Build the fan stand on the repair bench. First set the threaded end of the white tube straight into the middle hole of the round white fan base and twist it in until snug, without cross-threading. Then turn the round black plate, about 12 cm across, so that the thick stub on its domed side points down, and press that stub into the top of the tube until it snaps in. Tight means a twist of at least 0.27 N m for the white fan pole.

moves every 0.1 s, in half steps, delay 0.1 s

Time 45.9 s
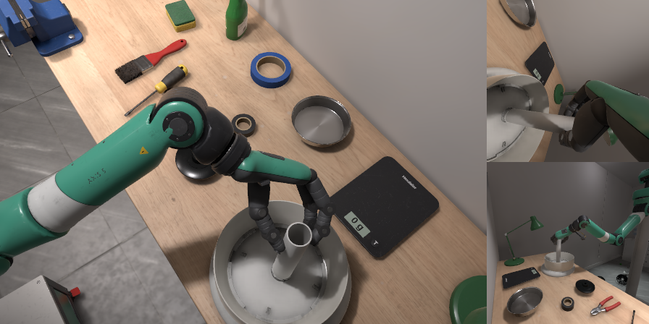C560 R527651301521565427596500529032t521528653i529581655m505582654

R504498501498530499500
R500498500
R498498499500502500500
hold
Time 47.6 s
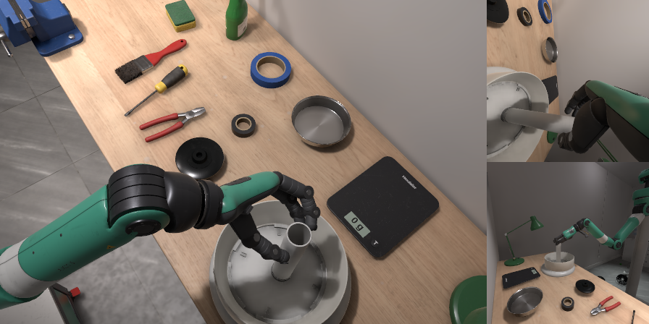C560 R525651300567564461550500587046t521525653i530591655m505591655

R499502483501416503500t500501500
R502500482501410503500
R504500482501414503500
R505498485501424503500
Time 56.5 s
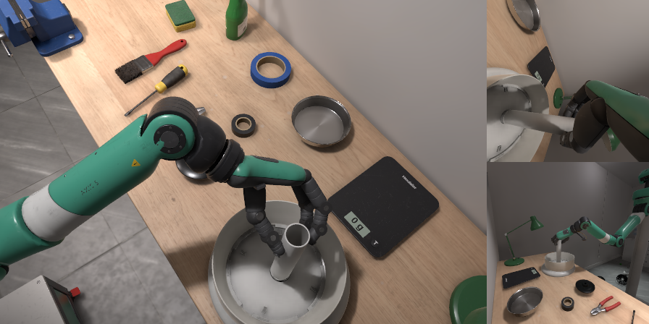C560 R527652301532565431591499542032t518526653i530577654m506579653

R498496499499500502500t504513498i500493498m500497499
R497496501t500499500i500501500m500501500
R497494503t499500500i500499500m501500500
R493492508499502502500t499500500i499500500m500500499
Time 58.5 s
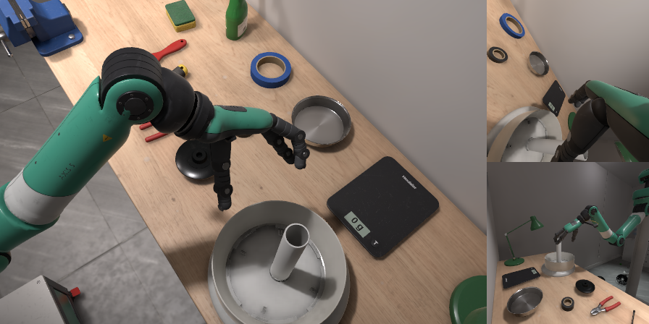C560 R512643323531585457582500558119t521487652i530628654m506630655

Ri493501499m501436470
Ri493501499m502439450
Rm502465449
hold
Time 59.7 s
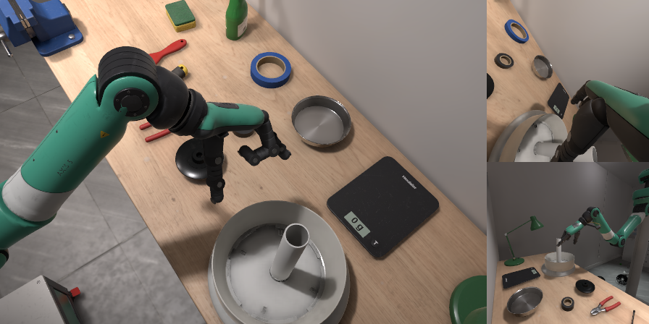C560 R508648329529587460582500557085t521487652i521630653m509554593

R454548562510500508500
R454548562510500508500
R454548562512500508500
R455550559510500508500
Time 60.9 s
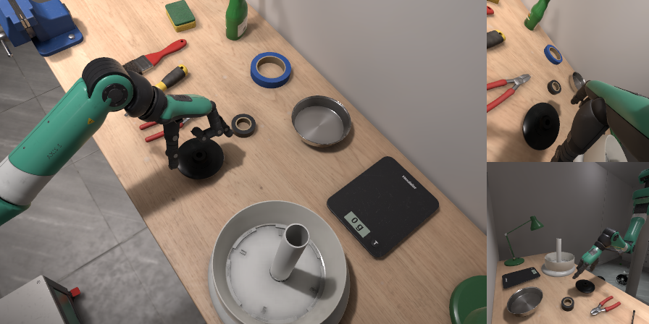C560 R484684363520594472582500557085t521487652i521630653m509554593

R489524513
R496512507
hold
hold
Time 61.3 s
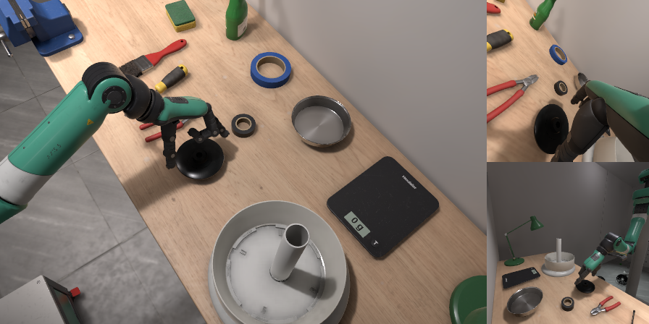C560 R481689365520594472582500557085t521487652i521630653m509554593

hold
R501512498
R503528497
R503536497
R503538499
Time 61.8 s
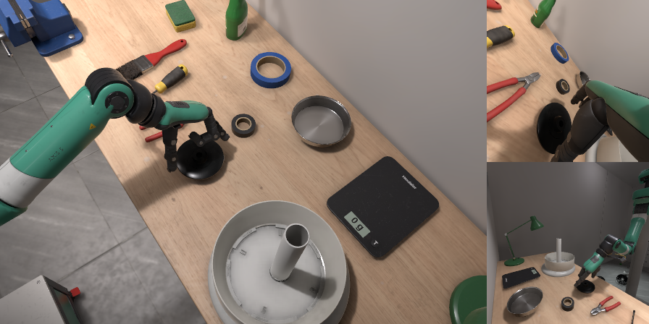C560 R482693365520594472582500557085t521487652i521630653m509554593

R501536498
R500532500
R498526499
R500520500
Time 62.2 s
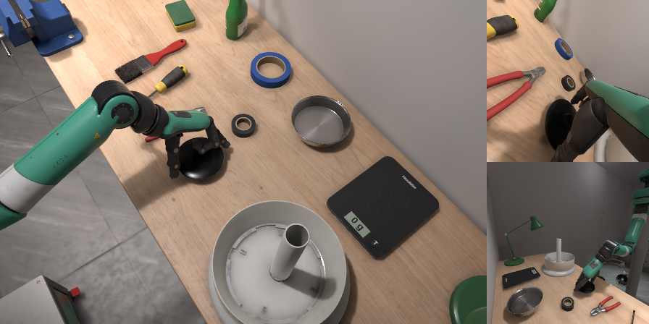C560 R482701365520594472582500557085t521487652i521630653m509554593

R500512500
hold
hold
Rt500511503i500493502m500500499
Rm500500497
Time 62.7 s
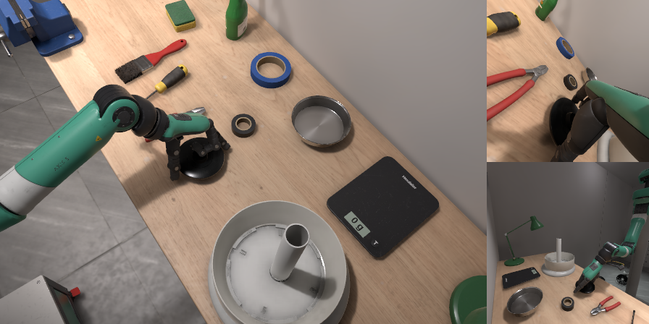C560 R482702365520594472582500557085t521486652i521630652m509554593

Rm500500497
Rt501507502m500500497
hold
Ri501494502
hold
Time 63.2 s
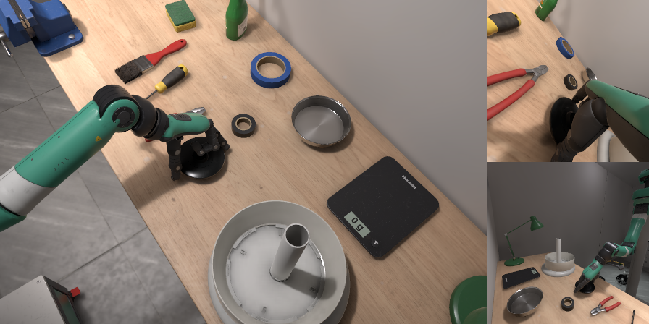C560 R482702365520594472582500557082t521489653i521629653m509554589

R501494498
R503482497
R506460494
R508438488t500508502i500492503m500500499
R517422476
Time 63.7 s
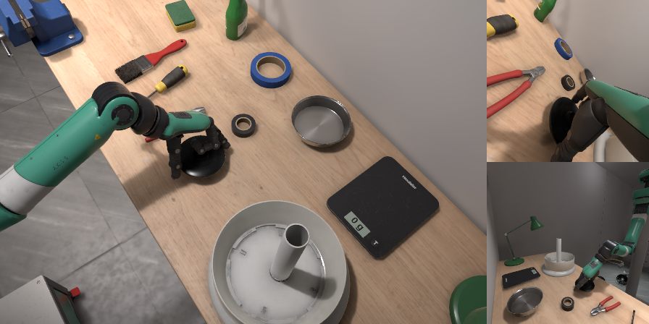C560 R483698364520594472582500557082t521490653i522629653m509554589

R526416460501500498500t500509502i500489503m500500498
R534412448503500497500
R541410440503500497500t500512503i500492502
R545408437501500496500
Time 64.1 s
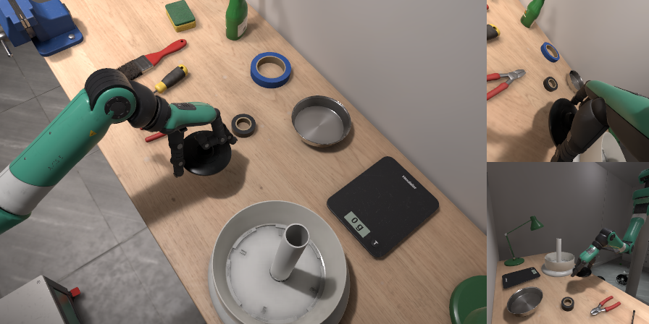C560 R488680356522594474582497557083t521487652i522626654m509554587

R543410436501500496500t500515503i499495501m500500499
R543408434503502497500
R543410434503502497500
R543410436502500494500i500493502
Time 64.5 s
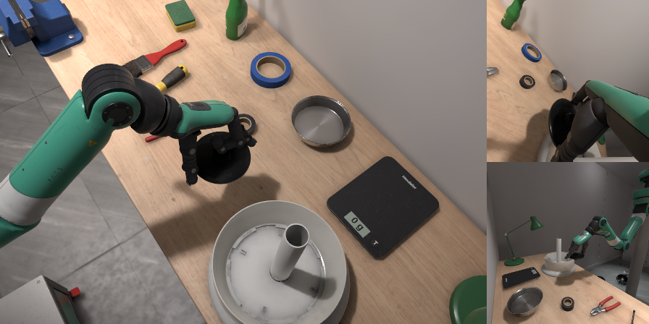C560 R497660341524594476582493557081t521488652i522626654m509554586

R543410436502500494500t500514503i500492502
R543414434503500497500t500515503i500491502
R543420434503500497500t500516504m500500499
R546438433t501517504i500490503
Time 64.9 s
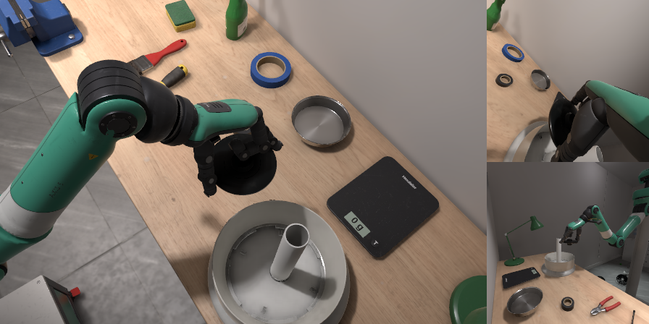C560 R507640327528594478581489557081t521489652i522626654m509554586

R547462431t501519504i500489503m500500499
R547482429
R547492431
R541500440t500518503i500484504m500500499
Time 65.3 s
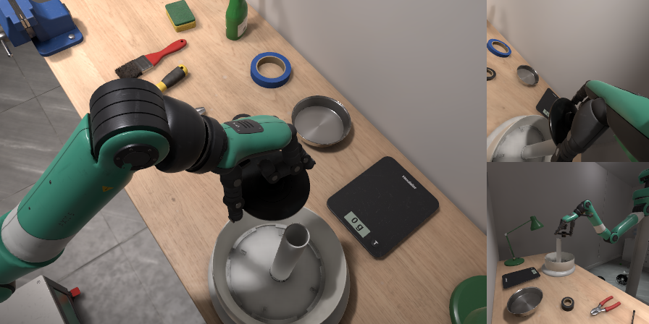C560 R517630311528593479581488557080t522491653i521627653m509554585

R533508452
R525508464t500519503i500482504m500500498
R514506477t500520503i500481504
R506504489t500521503i501481504
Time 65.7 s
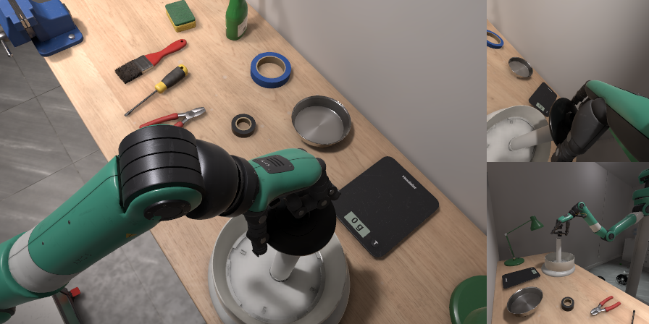C560 R525632300528593479581488557079t522491653i521627654m509554584

Rt500522503i501479504m500501499
hold
Rt500523504i501477505m500500499
hold
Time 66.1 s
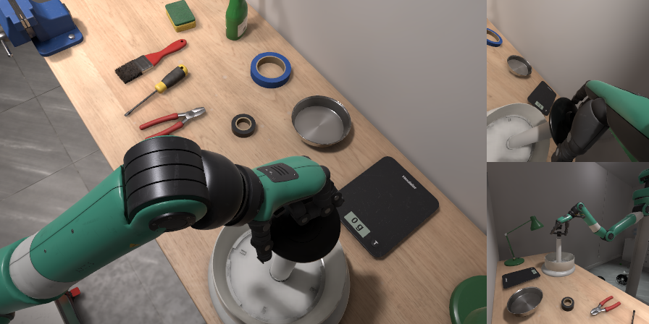C560 R526632299529593479581488557078t522493653i522626654m509555582

Rt500525504i500475505m500500499
Rt501528504i500474505m500500498
R501504498503500497500
R501514492508500494500t501531504i501473505
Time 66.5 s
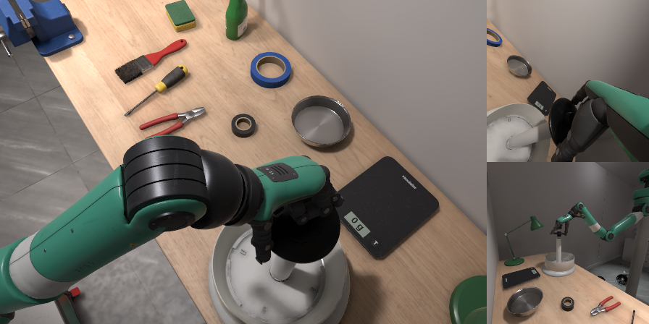C560 R526632299529593479581488557080t521491653i522627654m509555580

R501518492510500495500
R499514496506500496500
R500512500i501472505m500501499
R500510500
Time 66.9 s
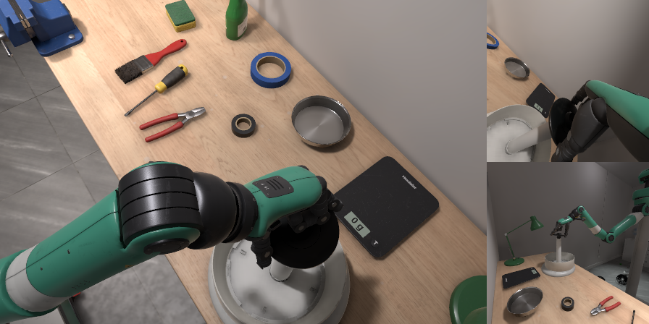C560 R526636298532593484581482556079t521492653i522627654m509555580

R498508499
R495504496
R493504496
R495504496499500502500
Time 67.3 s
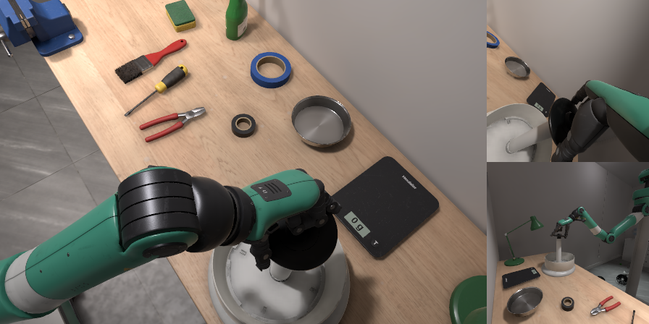C560 R525637297533593484581482556079t521492654i522627654m509556579

R496504499496500505500
R500504500495500509500
R503504503492500510500
R505504504492500512500
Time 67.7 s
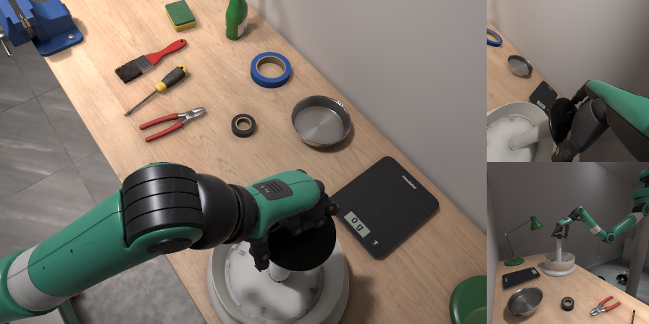C560 R525638297529594481581486556079t521493654i522628653m509556579

R505502504495500509500
R503502503496500505500
R503502503
hold
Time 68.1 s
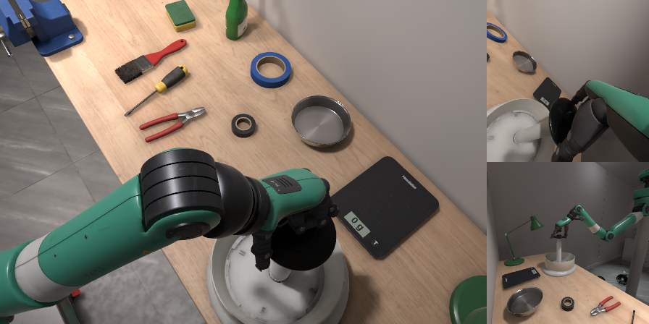C560 R526639297523595477582494557079t521492654i522627654m509556579

R501500503500500500500
hold
hold
R500508500t503543502i501457504
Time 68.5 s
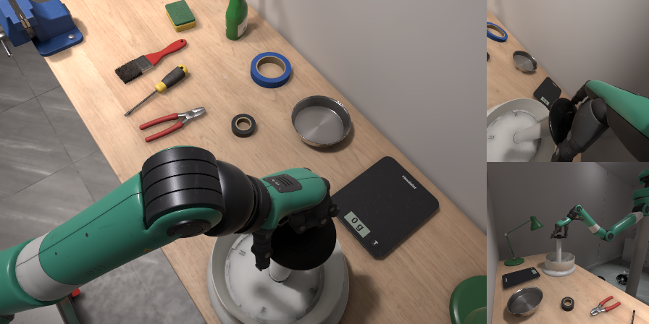C560 R526639297523595477582494557079t521492654i522627654m509556579

R498516499t503547502i502453504
R498524499i502453503
R498524499
R497534501t503547501
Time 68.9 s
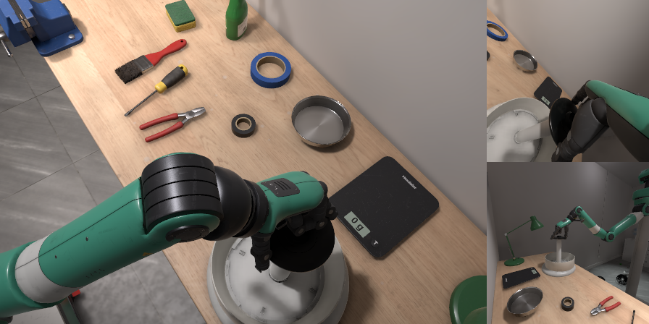C560 R526641297524594477582493557077t521493654i520626654m509556579

R499546502
R499558502t503548501
R498568499
R498576499
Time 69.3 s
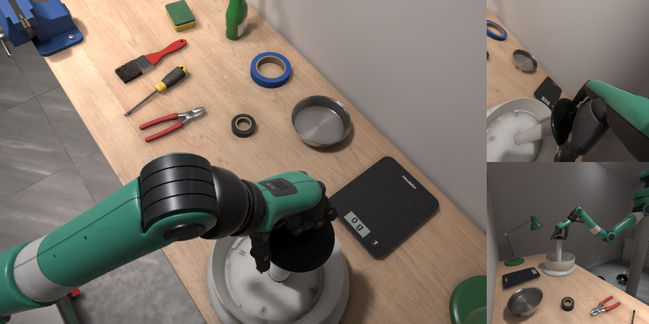C560 R525642298524594477582492556077t515493653i518625653m509556579

R499582497
R499584497
hold
R501582496
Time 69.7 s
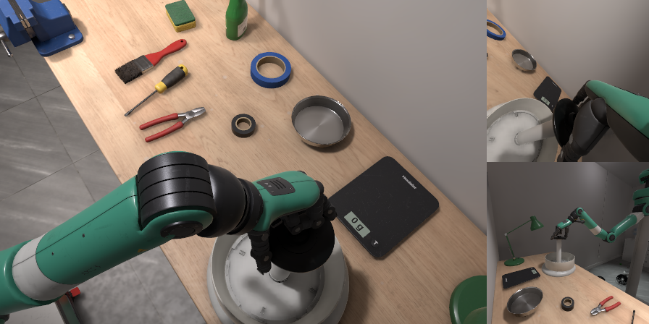C560 R525643298525594477583492555077t510494652i518626653m509556579

hold
R501578496
R502556494
R503530492
R503514492
R502500494
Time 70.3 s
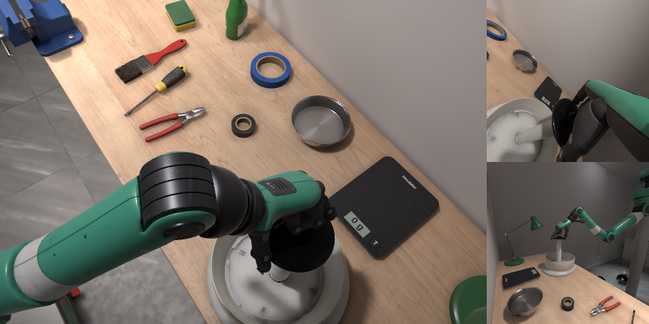C560 R525642298524594477582493556077t514494653i519626653m509556579

R501492496
R501488498
R501488498t503548501
hold
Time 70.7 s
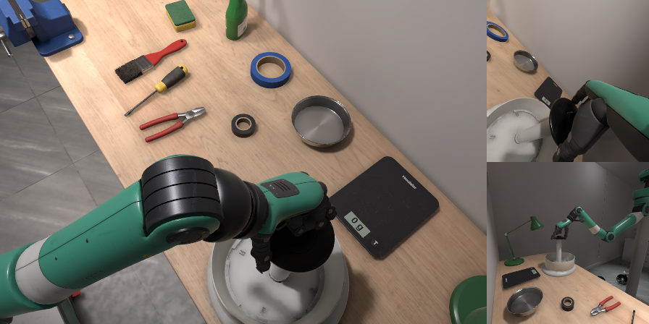C560 R526642297524595478582493557077t519494654i521626654m509556579

Rt500548501
hold
Rt499536502i501466504
R498494499t499512502i500488503
R498500499t500499500i500501500
Rt500499500
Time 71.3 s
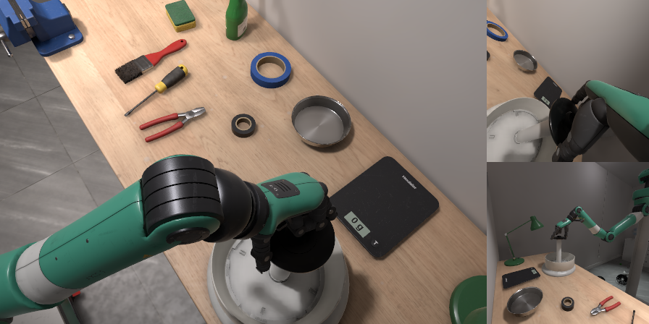C560 R526642297524594477582493557078t520493653i522626654m509556579

R498498499t500499500i500499500
R494496504t500499500i500499500
R490494509496500501500t500498499i500503499m500499502
R482486521494500498500t501497499i500503499m500499507
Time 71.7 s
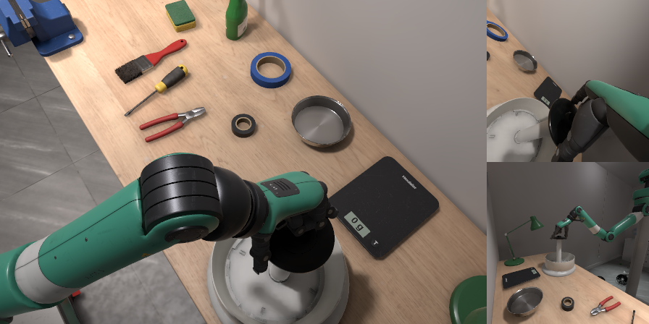C560 R525641297524594477582493557083t520489653i522628653m509556579

R476480534493500496500m500498509
R468472546493500496500i499500500m500499509
R461468552493500496500i500499500m500500507
R459466558493500496500
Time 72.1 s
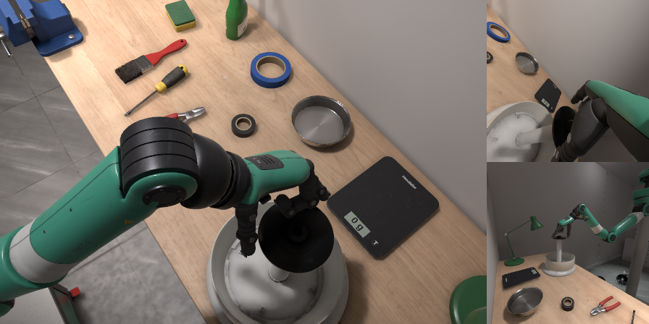C560 R520636304526593473582494557085t521487652i522631652m509554588

R459466558494500498500
R460466556494500498500
R463468553494500498500m500500501
R468476544496500499500
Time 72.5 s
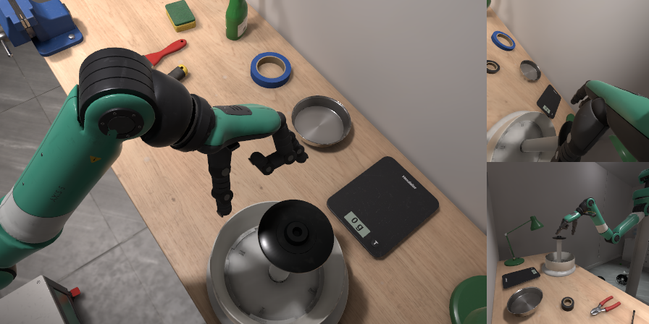C560 R512628317529590469582494558085t521486652i522630652m509554592

R477482530498500499500
R491490514498500499500
R498496506
R500500500
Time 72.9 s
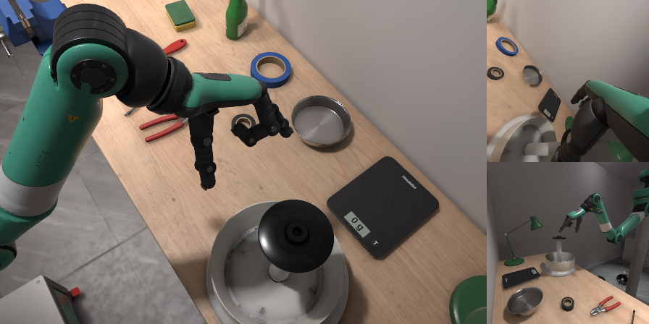C560 R507624324530589466581494558085t521486652i522630652m509554593

hold
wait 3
R501502498
hold
R500500500
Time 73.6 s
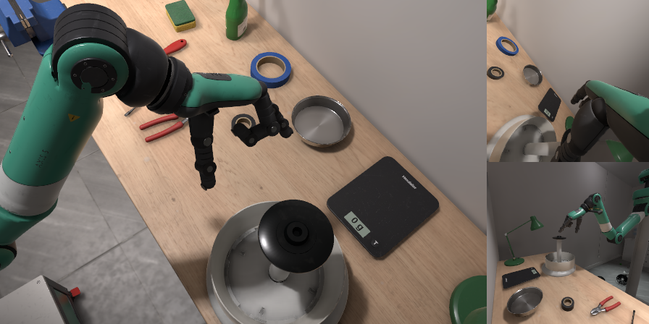C560 R507625324530589466581494558085t521486652i522630652m509554593

hold
hold
hold
hold
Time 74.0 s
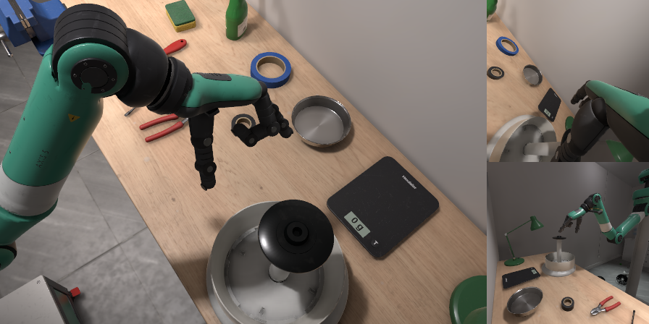C560 R507624324530589466581494558085t521486652i522630652m509554593

hold
hold
hold
hold
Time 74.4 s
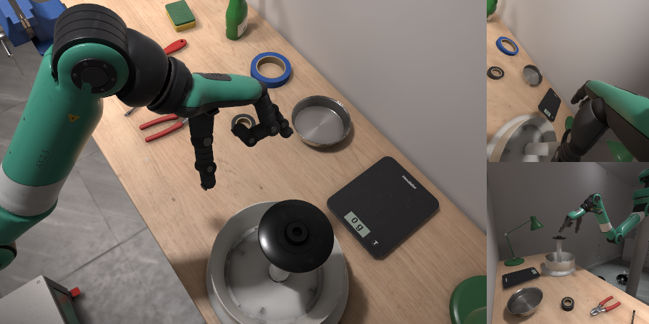C560 R507624324530589466581494558085t521486652i522630652m509554593

done
